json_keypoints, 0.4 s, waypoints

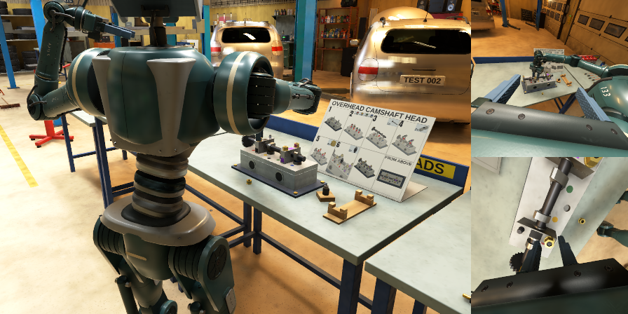R 556 -42 153, 0 0 -100, -98 -20 0, 34. L 239 270 531, 55 -77 -31, -81 -58 0, 110. Base. Camera -661 -530 554, 84 41 -35, 43 -90 -1
{"right": {"points": [556.0, -42.3, 273.1, 581.9, -36.8, 153.0, 529.3, -47.7, 153.1]}, "left": {"points": [172.6, 362.9, 568.8, 185.8, 232.3, 531.3, 291.7, 307.7, 531.3]}, "base": [0.0, 0.0, 0.000]}

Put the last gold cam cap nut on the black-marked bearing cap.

{"right": {"points": [523.4, -16.5, 296.2, 542.9, 2.9, 176.2, 503.5, -35.8, 176.2]}, "left": {"points": [172.6, 362.8, 568.9, 185.7, 232.3, 531.4, 291.6, 307.7, 531.4]}}
